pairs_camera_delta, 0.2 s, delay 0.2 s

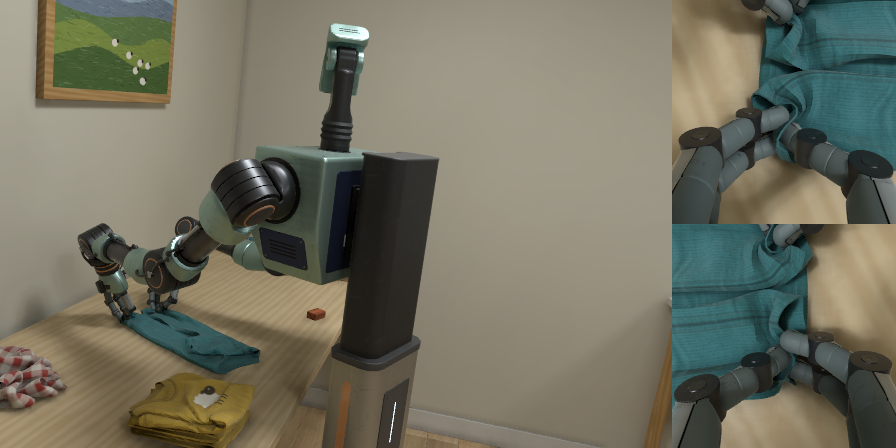R -494 235 1746, -37 92 -13, -77 -22 60, 0, tips 0 -4 141, 12 6 144, -12 8 143. L -556 242 1667, 13 86 50, 77 22 -59, 0, tips 0 4 141, 12 -5 144, -12 -9 144. Base. Camera 646, 12 -97 -19

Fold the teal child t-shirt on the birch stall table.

R: position x=+8 y=-11 z=-7 rotation rx=-1.0 ry=-0.2 rz=+0.0 thumb thumb_x=+0 thumb_y=+15 thumb_z=-8 index index_x=+0 index_y=-13 index_z=-7 middle middle_x=+0 middle_y=-14 middle_z=-5 | L: position x=+8 y=-12 z=-7 rotation rx=+0.6 ry=+0.4 rz=-1.3 thumb thumb_x=+0 thumb_y=-15 thumb_z=-8 index index_x=+0 index_y=+13 index_z=-7 middle middle_x=+0 middle_y=+16 middle_z=-6 | base forward=+0 left=+0 turn_left=+0.0
